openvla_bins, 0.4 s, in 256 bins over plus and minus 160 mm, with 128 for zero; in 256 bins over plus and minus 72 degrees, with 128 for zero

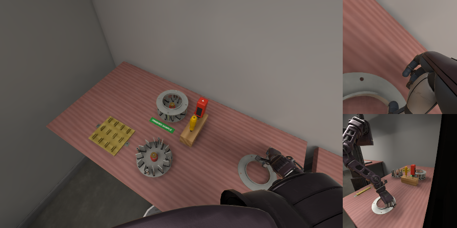R 457 220 777, 0 55 83, 56 -69 46, 30, tips 12 10 91, 13 68 92, 6 37 62, -8 34 56, -18 33 50. Base. Head -14 56. Camera 798, 0 -55 -83

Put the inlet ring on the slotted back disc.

128 130 131 128 128 128 95 128 128 128 128 128 128 128 128 128 128 128 128 128 128 128 128 128 128 128 128
